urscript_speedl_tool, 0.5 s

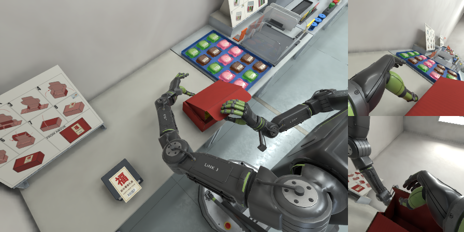R 211 653 373, -94 20 26, -19 -98 6, 31, tips 15 24 124, 21 69 126, 4 70 125, -12 70 122, -27 73 109. L 84 736 595, 79 49 38, 29 24 -92, 96, tips 16 12 122, 21 -104 125, 4 -106 125, -13 -107 121, -28 -104 102. Base. Camera 1597, 0 87 48, 100 0 0

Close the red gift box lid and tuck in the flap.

speedl(in_tool([0.000, 0.000, 0.000, 0.00, 0.00, 0.00]), a=5) # right
rq_move(218) # right
set_thumb([0.000, 0.016, 0.000]) # right
set_index([0.000, -0.022, 0.000]) # right
set_middle([0.000, -0.017, 0.000]) # right
set_ring([0.000, -0.022, 0.000]) # right
set_little([0.000, -0.018, 0.000]) # right
speedl(in_tool([0.000, 0.000, 0.000, 0.00, 0.00, 0.00]), a=5) # left
rq_move(0) # left
set_thumb([0.000, 0.000, 0.000]) # left
set_index([0.000, 0.000, 0.000]) # left
set_middle([0.000, 0.000, 0.000]) # left
set_ring([0.000, 0.000, 0.000]) # left
set_little([0.000, 0.000, 0.000]) # left
set_base([0.000, 0.000, 0.000])
